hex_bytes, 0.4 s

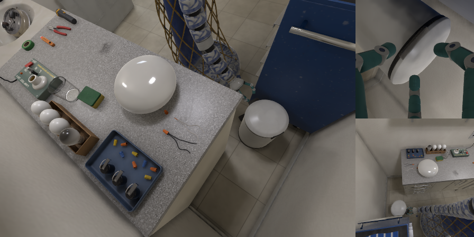R 247 1027 529, 65 55 -53, 43 -83 -35, 59, tips 0 -38 147, 32 19 147, -32 18 147. Camera 1414, -19 91 37, 98 21 0

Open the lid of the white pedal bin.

8087AC83480080080095D800800800800800800800800800
